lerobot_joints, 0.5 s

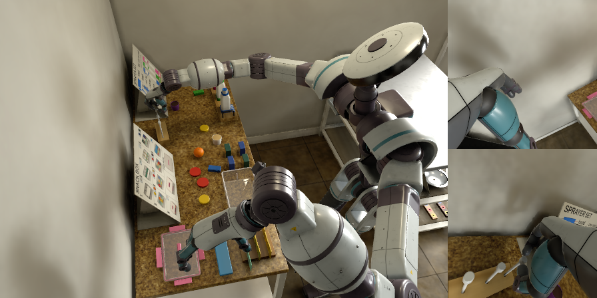R joints 62 60 -45 73 42 -66 51, 783 -671 153, 0 0 -100, 76 -65 0, 10, tips 24 37 133, 27 79 135, 9 54 93. L joints 96 60 -37 97 71 -105 25, 664 446 633, 0 0 -100, -100 0 0, 119, tips 21 14 152, 30 -130 154, 6 -130 154. Torso joints 540. Base. Camera 707 831 1398, -12 -67 -73, -98 21 -3
{"right_j1.pos": 61.8, "right_j2.pos": 60.3, "right_j3.pos": -45.2, "right_j4.pos": 73.1, "right_j5.pos": 41.8, "right_j6.pos": -65.9, "right_j7.pos": 50.8, "right_grip.pos": 8, "right_thumb_x.pos": 24.4, "right_thumb_y.pos": 36.6, "right_thumb_z.pos": 133.2, "right_index_x.pos": 26.5, "right_index_y.pos": 79.5, "right_index_z.pos": 135.5, "right_middle_x.pos": 8.7, "right_middle_y.pos": 54.4, "right_middle_z.pos": 92.8, "left_j1.pos": 96.4, "left_j2.pos": 60.1, "left_j3.pos": -36.8, "left_j4.pos": 97.1, "left_j5.pos": 70.9, "left_j6.pos": -104.9, "left_j7.pos": 24.6, "left_grip.pos": 100, "left_thumb_x.pos": 21.4, "left_thumb_y.pos": 13.5, "left_thumb_z.pos": 151.9, "left_index_x.pos": 29.9, "left_index_y.pos": -129.6, "left_index_z.pos": 153.6, "left_middle_x.pos": 5.8, "left_middle_y.pos": -130.1, "left_middle_z.pos": 154.5, "t1.pos": 539.9, "forward.pos": 0.0, "left.pos": 0.0, "turn_left.pos": 0.0}

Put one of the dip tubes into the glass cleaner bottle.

{"right_j1.pos": 61.8, "right_j2.pos": 60.3, "right_j3.pos": -45.2, "right_j4.pos": 73.0, "right_j5.pos": 41.8, "right_j6.pos": -65.9, "right_j7.pos": 50.8, "right_grip.pos": 1, "right_thumb_x.pos": 24.3, "right_thumb_y.pos": 40.9, "right_thumb_z.pos": 133.2, "right_index_x.pos": 27.5, "right_index_y.pos": 69.8, "right_index_z.pos": 135.5, "right_middle_x.pos": 8.6, "right_middle_y.pos": 54.2, "right_middle_z.pos": 92.8, "left_j1.pos": 96.4, "left_j2.pos": 60.1, "left_j3.pos": -36.8, "left_j4.pos": 97.1, "left_j5.pos": 70.9, "left_j6.pos": -104.9, "left_j7.pos": 24.6, "left_grip.pos": 100, "left_thumb_x.pos": 21.4, "left_thumb_y.pos": 13.5, "left_thumb_z.pos": 151.9, "left_index_x.pos": 29.9, "left_index_y.pos": -129.6, "left_index_z.pos": 153.6, "left_middle_x.pos": 5.8, "left_middle_y.pos": -130.1, "left_middle_z.pos": 154.5, "t1.pos": 539.9, "forward.pos": 0.0, "left.pos": 0.0, "turn_left.pos": 0.0}
